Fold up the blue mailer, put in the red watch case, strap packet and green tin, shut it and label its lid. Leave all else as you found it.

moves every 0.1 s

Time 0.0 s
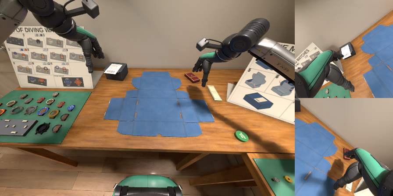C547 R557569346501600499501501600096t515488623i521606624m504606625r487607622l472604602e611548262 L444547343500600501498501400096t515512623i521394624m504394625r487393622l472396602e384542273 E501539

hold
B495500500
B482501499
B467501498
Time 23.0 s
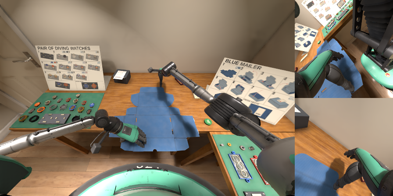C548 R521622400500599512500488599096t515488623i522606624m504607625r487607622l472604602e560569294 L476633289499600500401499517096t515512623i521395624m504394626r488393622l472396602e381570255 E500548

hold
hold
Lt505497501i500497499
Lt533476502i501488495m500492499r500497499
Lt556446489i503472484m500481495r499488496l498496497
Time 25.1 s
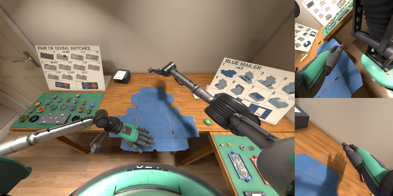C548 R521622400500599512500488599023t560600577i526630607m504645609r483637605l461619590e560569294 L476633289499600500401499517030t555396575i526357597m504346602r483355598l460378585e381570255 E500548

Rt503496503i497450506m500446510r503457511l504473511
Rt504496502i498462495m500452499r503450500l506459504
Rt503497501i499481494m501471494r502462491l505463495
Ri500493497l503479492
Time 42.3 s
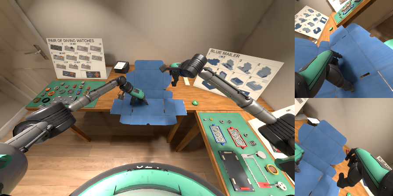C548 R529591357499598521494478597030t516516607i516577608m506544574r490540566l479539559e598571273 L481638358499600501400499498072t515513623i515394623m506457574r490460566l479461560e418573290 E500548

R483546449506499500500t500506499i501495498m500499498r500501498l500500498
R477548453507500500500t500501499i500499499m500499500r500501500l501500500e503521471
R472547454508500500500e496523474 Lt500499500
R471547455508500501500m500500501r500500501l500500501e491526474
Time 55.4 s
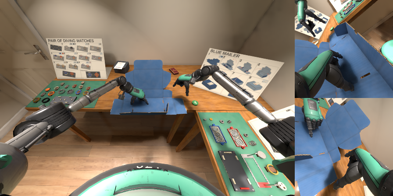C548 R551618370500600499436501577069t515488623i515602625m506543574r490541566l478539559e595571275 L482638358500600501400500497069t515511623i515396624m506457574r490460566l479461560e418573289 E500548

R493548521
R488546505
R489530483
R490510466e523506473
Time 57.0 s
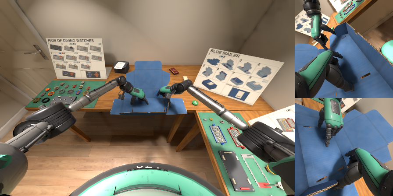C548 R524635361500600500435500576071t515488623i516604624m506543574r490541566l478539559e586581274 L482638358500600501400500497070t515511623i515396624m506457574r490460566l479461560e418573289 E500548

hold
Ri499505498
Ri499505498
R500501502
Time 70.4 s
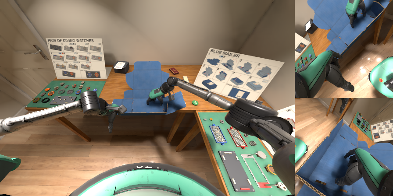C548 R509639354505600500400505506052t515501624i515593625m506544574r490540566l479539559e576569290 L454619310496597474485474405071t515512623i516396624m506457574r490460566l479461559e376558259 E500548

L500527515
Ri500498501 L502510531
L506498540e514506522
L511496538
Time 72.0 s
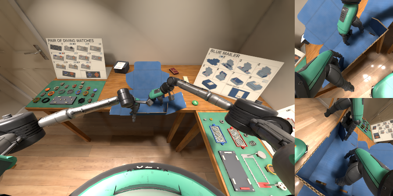C548 R508639354505600500400505506052t515501624i515592625m506544574r490540566l479539559e576569290 L479628333497599484484484403072t515512623i516393623m506457574r490460566l479461559e399572279 E500548

L500498540509500498500
L499496535509501498500
L499482519508508498500i499500500
L496469503506514499500
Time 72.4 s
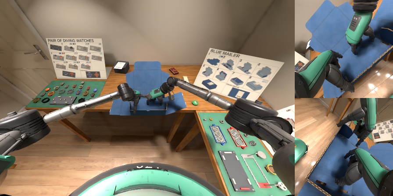C548 R508639354505600500400505506052t515501624i515593625m506544574r490540566l479539559e576569290 L479625346499600495480495402073t515513622i516394624m506457574r490460566l479461559e401571280 E500548

L484468503504517499500e474478493
Ri500497501 L471478513503516499500e472476490
L458489524501515499500
L453495529500513499500
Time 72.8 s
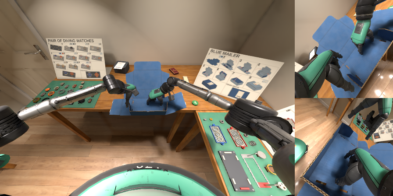C548 R509640354505600500400505506052t515501624i515593626m506544574r490540566l479539559e576569290 L469615350500600500459500409072t515512623i515394624m506457574r490460566l479461559e391563277 E500548

L451497532499513499500
L451499532499513500500
L452500533500512500500
L455505533500511500500
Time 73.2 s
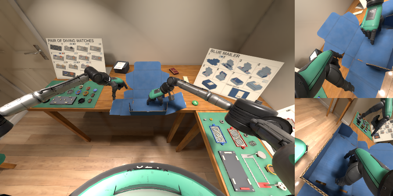C548 R508640354505600500400505506052t515501624i515592626m506544574r490540566l479539559e576569290 L450614363500600500444500417072t515512623i515394624m506457574r490460566l479461559e387558275 E500548

L471520533500509500500
L488536531
Ri500498500 L504549521500502500500
L510551509
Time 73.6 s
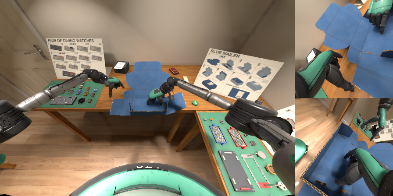C548 R508639354505600500400505506051t515501624i515592626m506544574r490540566l479539559e576569290 L442625374501600499437500422072t515512623i515394624m506457574r490460566l479461559e395562281 E500548

L509536501
L504515500
hold
L501502500
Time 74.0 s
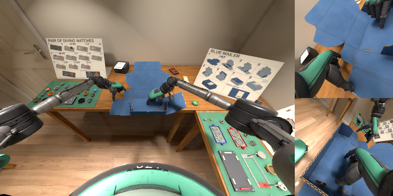C548 R509640354505600500400505506052t515501624i515593625m506544574r490540566l479539559e576569290 L444634375500600500437500422072t515512623i515394623m506457574r490460566l479461559e398566282 E500548

hold
Li501501500
L501501499
L503498487
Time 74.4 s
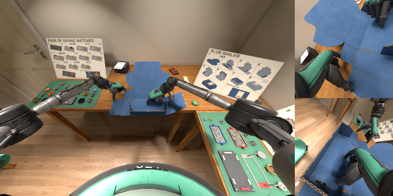C548 R508640354505600500400505506052t515501624i515592625m506544574r490540566l479539559e576569290 L444634374500600500437500422072t515512623i515395623m506457574r490460566l479461559e398566282 E500548

L507495471e476493483
L512491460i502501501e472490479
L518489459i504502502
L527486469
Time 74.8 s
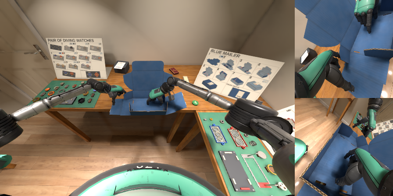C548 R509639354505600500400505506052t515501624i515592625m506544574r490540566l479539559e576569290 L449631361500600500437500422072t515512623i515394624m506457574r490460566l479461559e389563274 E500548

L536487481i502501500
L540495494
L540504504500501500500
L533512510i501495498
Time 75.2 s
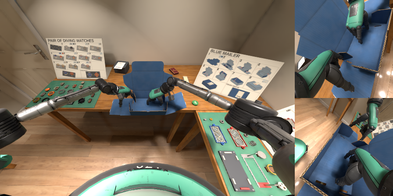C548 R508639354505600500400505506052t515501624i515592625m506544574r490540566l479539559e576569290 L463628357500600500437500422069t515512623i516401626m506457574r490460566l479461559e392565277 E500548

L525515513
L514512511i500492497
Li500491497
hold
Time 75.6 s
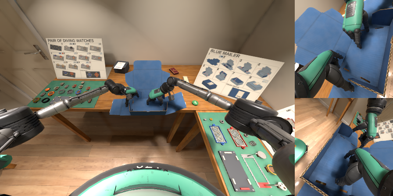C548 R508639354505600500400505506052t515501624i515592625m506544574r490540566l479539559e576569290 L470633360500600500437500423070t515512623i516397625m506457574r490460566l479461559e398568281 E500548

Li499493497
hold
hold
L495476496t500490501i499504501
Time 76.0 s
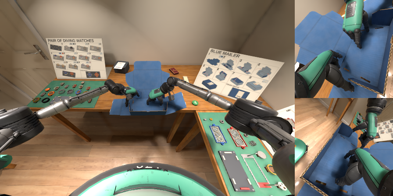C548 R509639354505600500400505506052t515501624i515592625m506544574r490540566l479539559e576569290 L470632360500600500437500423072t515512623i516393623m506457574r490460566l479461559e398568281 E500548

L488453488500499500500t500485502i499510502e475479491
L476445479502497499500t501485498i500512501e463473480
Ri499497501 L467459470503494499500t500487491i500508500
L461482470509486497500t500488484i500505497
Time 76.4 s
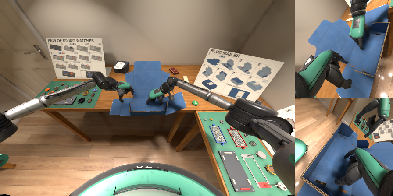C548 R508639354505600500400504506052t515501624i515592625m506544574r490540566l479539559e576569290 L462614352501600503440503420046t515493621i515408626m506457574r490460566l479461559e385560273 E500548

L460503473514478494500t501491486i500508490
L462516476517474493500i501512483
L465519477517474493500t500497497i501510485
L468525479517475493500t500495499i500501502m500500499r500500499
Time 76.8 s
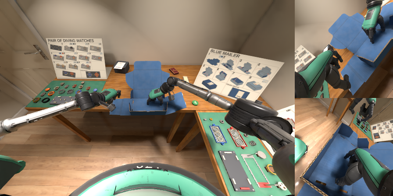C548 R509639354505600500400505506051t515501624i515592626m506544574r490540566l479539559e576569290 L447618343505597526470526408030t516484607i516422610m506457574r490460566l479461559e374558254 E500548

Ri500498500 L471532482516477493500t500499500i500498501m500500499
L480539487511484495500t500498499i500502497
L490543494506492498500t500494499i501510493m500500498r500500498l500499498
L497546499t500501500i500499498m500500501r500500501l500500501
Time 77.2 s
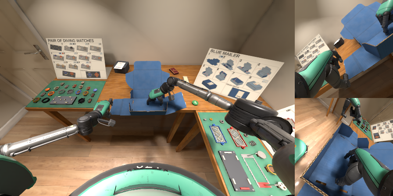C548 R509639354505600500400505506052t515501624i515592626m506544574r490540566l479539559e576569290 L438631338504591542493542409024t516480606i516425609m506457573r490460565l479461559e375564245 E500548

L500545500t500501500i500500499m500500501r500500501l500500501e513524501
Ri500498500 L500531500t500504500i500497499
L500513500
hold
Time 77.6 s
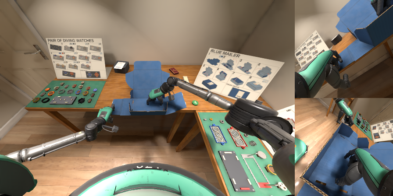C548 R508639354505600500400504506052t515501624i515592625m506544574r490540566l479539559e576569290 L438644338503591542493542410027t516482606i516424608m506457574r490460566l479461560e378571245 E500548

hold
hold
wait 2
L499500516
L500497528500501500500
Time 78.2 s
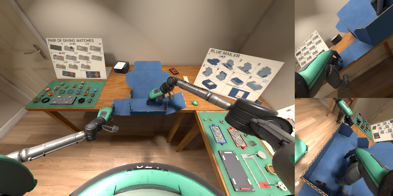C548 R509639354505600500400505506052t515501624i515593625m506544574r490540566l479539559e576569290 L438644339503591542493542410028t516483606i516423607m506457574r490460566l479461560e379572245 E500548

L502480527500506500500
Ri500497501 L505463514500511500500
L510457506499516500500
L515462502498519500500
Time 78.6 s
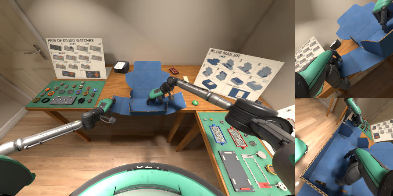C548 R509639354505600500400505506052t515501624i515592625m506544574r490540566l479539559e576569290 L440632346508591541481542411028t516483607i516423607m506457574r490460566l479461560e376566249 E500548

L519469503496520501500
L520474503495520502500
L523478504494520502500
L523481504493520503500
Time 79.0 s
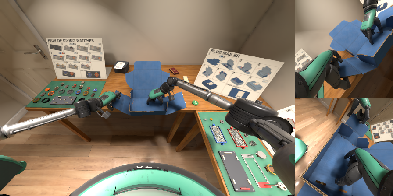C548 R509639354505600500400505506052t515501624i515592626m506544574r490540566l479539559e576569290 L448621346516593532456536418028t516483607i516423607m506457574r490460566l479461560e374556254 E500548

L524483504493520503500e504471530
L525485504493520504500
L527487504494520504500
L530489504494519505500
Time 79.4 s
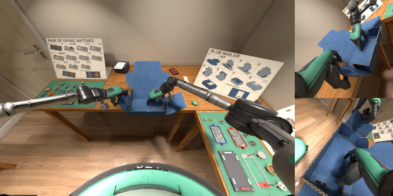C548 R509640354505600500400505506052t515501624i515592626m506544574r490540566l479539559e576569290 L458615347518596520434527430028t516483607i516423607m506457574r490460566l479461560e377545267 E500548

Ri500498500 L534491504494519506500t500499500
L532493503494518506500
L508499500
L480504498499501501500
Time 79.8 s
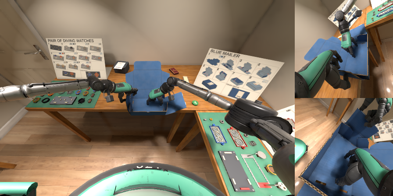C548 R508640354505600500400505506052t515501624i515592625m506544574r490540566l479539559e576569290 L469613347514598510418518445028t516483607i516423607m506457574r490460566l479461560e383541277 E500548

L461503496499496500500
L459494497
L460486500
L465484501
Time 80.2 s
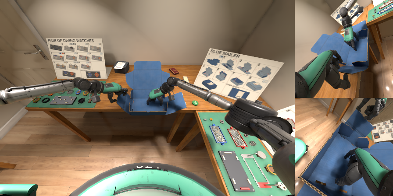C548 R509640354505600500400505506052t515501624i515592625m506544574r490540566l479539559e576569290 L453611346514598510420517443027t516482607i516423607m506457574r490460566l479461560e377541267 E500548

L477489501500500500500
L491496501t500501500
hold
hold
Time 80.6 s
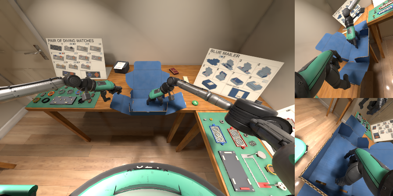C548 R509640354505600500400505506052t515501624i515593625m506544574r490540566l479539559e576569290 L447608346514598510420518443028t516483607i516423607m506457574r490460566l479461560e374540263 E500548

Ri500497501
hold
L500501502
hold
Ri500497500
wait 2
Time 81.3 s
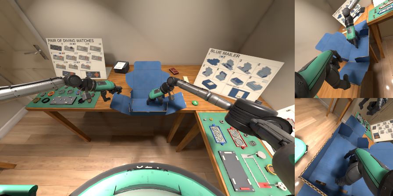C548 R508640354505600500400505506052t515501624i515592625m506544574r490540566l479539559e576569290 L447608346514598510420517443028t516483607i516423607m506457574r490460566l479461560e374540264 E500548

hold
Lt500500501i499499502
Lt501504508i498493510
Lt502513515i498483516
Lt499523515i500478513
Lt498523508i501484506
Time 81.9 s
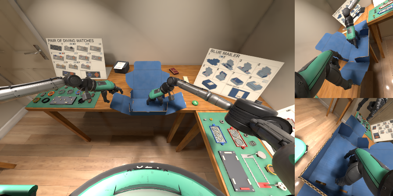C548 R508640354505600500400505506052t515501624i515592625m506544574r490540566l479539559e576569290 L447608346514598510420517443059t517502624i514401624m506457574r490460566l479461560e374540264 E500548

Lt499514501
Lt499506499i500496499
Lt499503499i500497499
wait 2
L508501508504505503500t500491501i500505501
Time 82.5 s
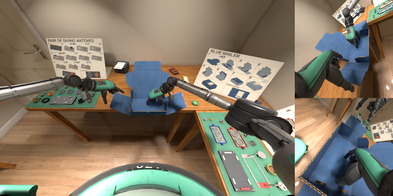C548 R508640354505600500400505506052t515501624i515592625m506544574r490540566l479539559e576569290 L447608346514598510420517443072t515512623i515394624m506457574r490460566l479461560e374540264 E500548

L517502514508511506500t500485502i500510502e510499519
L522503518510514508500t500484501i500512501
L521503518510514508500t500488500i500513500
L521503518510514508500t500489500i500512500
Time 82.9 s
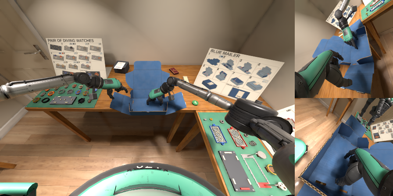C548 R508639354505600500400505506052t515501624i515592625m506544574r490540566l479539559e576569290 L454609352507598520410515459047t515495625i515409625m506457574r490460566l479461560e379541272 E500548

L521503517510514508500t500487500i500512500
L521504518510514508500t500487500i500513500
L520505518510514508500t500490500i500512500
L519508518510513508500t500502500i500501500
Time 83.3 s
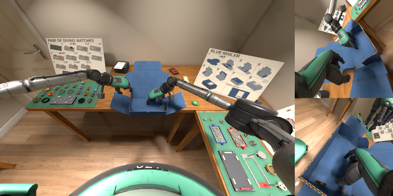C548 R508639354505600500400505506052t515501624i515592625m506544574r490540566l479539559e576569290 L462610360501594533403509479024t515480625i515425625m506457574r490460566l479461560e386543280 E500548

R503509500 L516513518508511506500t501494499i501508499m500500499r500500499l500500499
L510519516505507504500t500499500i500503500m500500501r499500500l501500500
R503510500i499497501 L504523515t500496500i500504500m500500501l501500500
R503511500 L500525513t500495499i500505499m500499500l501500500
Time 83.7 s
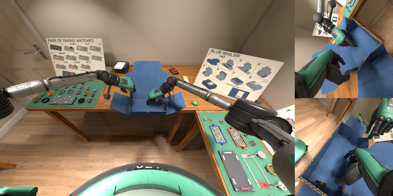C548 R508639354504600500400504506052t515501624i515592625m506544574r490540566l479539559e575569290 L466615365499592540401503490020t515478624i515429625m506457574r490460566l479461559e392547286 E500548

L499524512t501483496i502516496m500500497r500500497l500500498e511512506
L500516508t500499500i500501500m499500500r501500500l499500500e507506504
R504512500 L500507504t500494499i500505499m500500499r500500499l500500499
Ri500498501 Lt499508502i498492502m500500502r500500501l500500501
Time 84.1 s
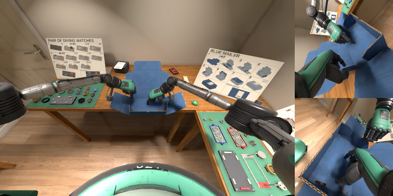C548 R508639354504600500400504506051t515501624i515592626m506544574r490540566l479539559e576569290 L467623369499592540401504490008t516470623i516437624m506457573r490460565l478461559e396550288 E500548

Lt499502501i499498501r500500501
Ri500498500 Lt500499501i500500501
hold
Lt500495500i500504500
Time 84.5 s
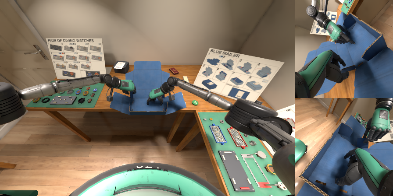C548 R508639354503600501400503506052t515501624i515592626m506544574r490540566l479539559e576569290 L466623369499591540401504490009t515470624i516436625m506457574r490460566l478461559e396550288 E500548

Lt500496500i500503500
Lt500496500i500503500
Lt500496500i500504500
Ri499498500
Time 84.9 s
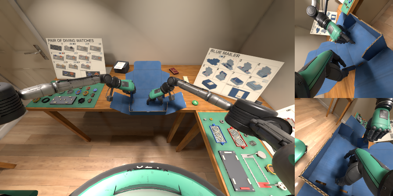C548 R508639354503600501400503506052t515501624i515592625m506544574r490540566l479539559e576569290 L466623369499591540401504490002t515465624i516440625m506457574r490460566l478461559e396550288 E500548

Lt499496500i500504500
Lt500496500i501504500
R503511500i499498501 Lt500496500i501504500
Lt500496500i500504500
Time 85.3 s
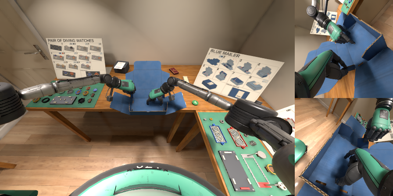C548 R508639354503600501400503506052t515501624i515592625m506544574r490540566l479539559e576569290 L466623369499591541401504490000t515461624i516444625m506457575r490460566l478461559e396550288 E500548

Lt500500499i500502500
Lt501489496i502511496m500500498r500500499l501500499
Ri500498500 Lt503478490i504521489m500500497r500500497l501500497
Lt504470485i506528484m500500497
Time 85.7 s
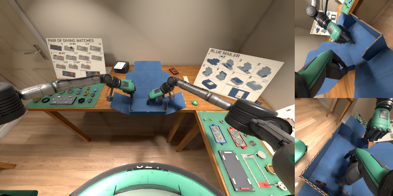C548 R508639354503600501400503506052t515501624i515592626m506544574r490540566l479539559e576569290 L466623369499591541401504490000t515459624i517447625m506456573r490460565l479461558e395550288 E500548

Li505526485m500500497r500500497l501500497
Lt504472486m500500497r500500497
Lm500500497r500500497l501499498
Lm500500497r500500497l500500498
hold
Lm500500497r500499497l500500498
hold
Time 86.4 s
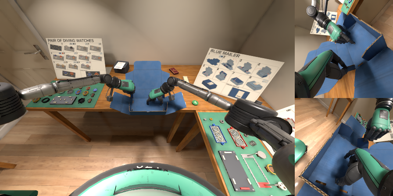C548 R508639354503600501400503506052t515501624i515592625m506544574r490540566l479539559e576569290 L466623369499591540401504490000t515459624i517447625m506456567r490460559l479461553e396550288 E500548

Lm500500497l500499499
hold
Lm500499498r499499499l500499499
hold
hold
Lr500498499l500499499
hold
Ri499498501
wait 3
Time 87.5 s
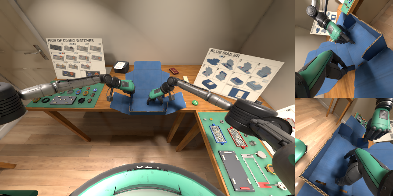C548 R508639354503600501400503506052t515501624i515592626m506544574r490540566l479539559e576569290 L466623369499591540401504490000t515459624i517447625m506455563r490457556l478458551e396550288 E500548

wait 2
L501501501
Ri500499500 L507503494
L513506486500498499500
L516510484500491496500
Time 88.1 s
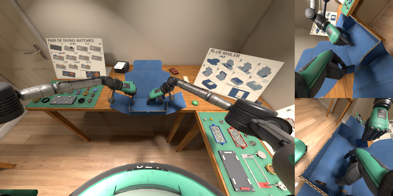C548 R508639354503600500400503506052t515501624i515592626m506544574r490540566l479539559e576569290 L470624365499591541401505488000t515458623i516447625m506455563r490457556l478458551e395549287 E500548

L516514486500485494500e498498499
Ri499499500e498497502 L514515489499483492500e498511495
L512516491499483492500
L508516495499485493500
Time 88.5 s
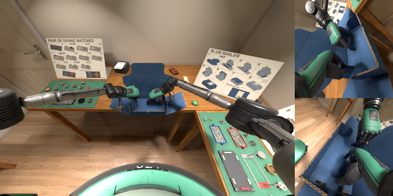C548 R508640354504600500400504506052t515501624i515592625m506544574r490540566l479539559e576569290 L475629361499591541407514466000t515457623i516446625m506455563r490457556l478458551e394553285 E500548

L505516497500489495500
L501512499500494497500t505475488i506528485
hold
L499507502
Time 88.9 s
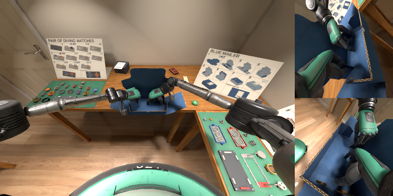C548 R508640355504600501400504506052t515501624i514592625m506544574r490540566l479539559e576569291 L476631361500591542411519459000t515457623i516445625m506455563r490457556l478458551e394561282 E500548

hold
Ri501499500
R503510500t500499500i501500500
R503492497499506498500t500494500i501506501
